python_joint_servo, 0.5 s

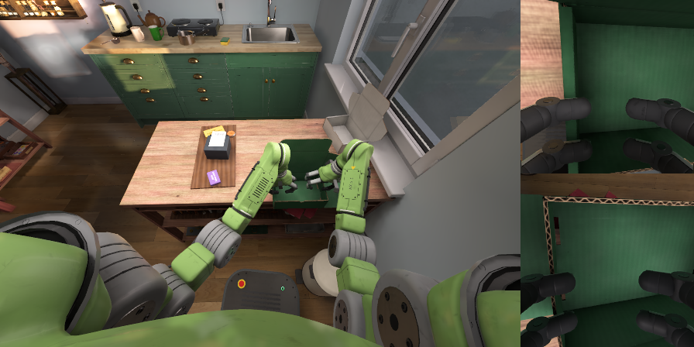R joints 11 -4 54 59 145 140 22, 523 -201 853, 5 30 -95, -18 94 29, 47, tips 18 -31 131, 18 32 130, -18 32 131, -18 -33 131. L joints -28 -3 54 61 140 128 -99, 487 -51 857, 8 -17 -98, 11 -98 17, 25, tips 19 21 131, 18 -20 130, -18 -19 127, -18 21 130. Torso joints 688. Base. Camera 99 8 1524, 57 5 -82, 9 -100 0
right.servo_j([0.184, -0.069, 0.940, 1.033, 2.535, 2.438, 0.388])
right.gripper.move(0.047)
right.move_thumb(0.018, -0.031, 0.131)
right.move_index(0.018, 0.032, 0.130)
right.move_middle(-0.018, 0.032, 0.131)
right.move_ring(-0.018, -0.033, 0.131)
left.servo_j([-0.491, -0.061, 0.941, 1.057, 2.451, 2.239, -1.730])
left.gripper.move(0.025)
left.move_thumb(0.019, 0.021, 0.131)
left.move_index(0.018, -0.020, 0.130)
left.move_middle(-0.018, -0.019, 0.127)
left.move_ring(-0.018, 0.021, 0.130)
torso.move(0.688)
base.move(0.000, 0.000, 0.000)

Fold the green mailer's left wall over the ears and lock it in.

right.servo_j([0.197, -0.051, 0.909, 1.009, 2.566, 2.430, 0.388])
right.gripper.move(0.049)
right.move_thumb(0.018, -0.032, 0.133)
right.move_ring(-0.018, -0.039, 0.134)
left.servo_j([-0.489, -0.050, 0.906, 1.053, 2.481, 2.200, -1.707])
left.gripper.move(0.027)
left.move_thumb(0.019, 0.022, 0.130)
left.move_index(0.018, -0.022, 0.132)
left.move_middle(-0.018, -0.023, 0.134)
torso.move(0.686)
